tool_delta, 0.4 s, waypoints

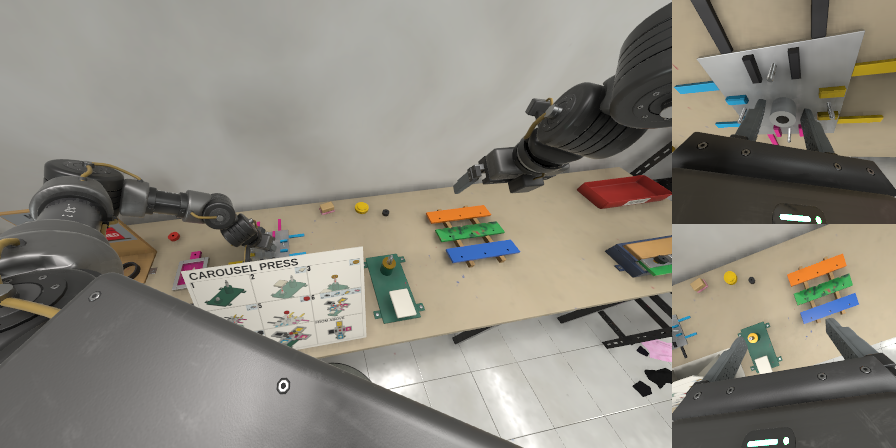R 323 324 360, 6 89 45, 100 -8 2, 110. L -258 703 448, 8 94 33, -97 0 22, 50. Base. Head 20 52. Camera 728, 0 78 62, 100 0 0

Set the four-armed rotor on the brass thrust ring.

R500500500 L500500501499500500450 E499500
